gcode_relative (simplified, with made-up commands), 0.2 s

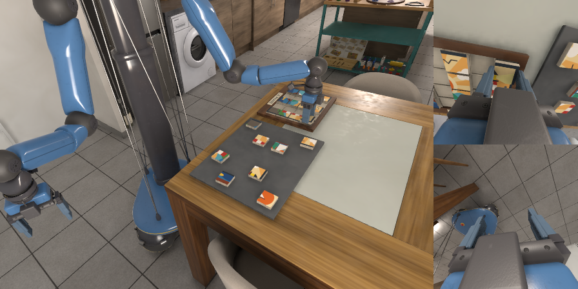R 445 -457 855, 0 0 -100, 0 -100 0, 94. L 424 548 802, 0 0 -100, 41 -91 0, 49. Base. Camera 1068 -208 1452, -69 33 -64, 49 87 -8

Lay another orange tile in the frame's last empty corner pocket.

T2 G91 G1 X-0.7 Y0.0 Z-6.8 A0.0 B0.0 C0.0 S35.9
